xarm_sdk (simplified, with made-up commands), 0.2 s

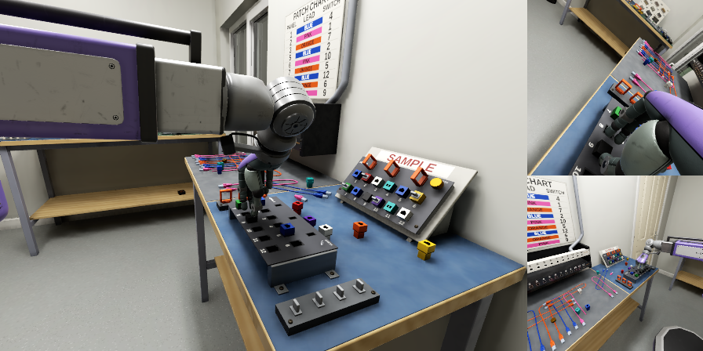R 546 185 73, 0 0 -100, -15 99 0, 20, tips 15 30 122, 24 66 123, 6 65 123, -9 31 77, -18 32 69. Base. Camera 456 -275 285, 23 93 -29, 97 -24 2
arm.set_servo_cartesian([546.0, 184.6, 73.4, -179.8, 0.0, -171.3])
arm.set_gripper_position(184)
arm.move_thumb(14.6, 30.1, 122.0)
arm.move_index(24.1, 65.6, 122.7)
arm.move_middle(6.3, 64.9, 122.7)
arm.move_ring(-8.9, 31.0, 77.2)
arm.move_little(-18.1, 32.0, 68.8)
base.move(0.0, 0.0, 0.0)

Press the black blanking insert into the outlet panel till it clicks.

arm.set_servo_cartesian([546.6, 183.8, 71.9, -179.8, 0.0, -171.3])
arm.set_gripper_position(117)
arm.move_thumb(14.7, 35.1, 122.0)
arm.move_index(24.1, 62.6, 122.7)
arm.move_middle(6.3, 60.0, 122.7)
arm.move_ring(-9.1, 31.1, 78.0)
arm.move_little(-18.0, 32.9, 70.9)
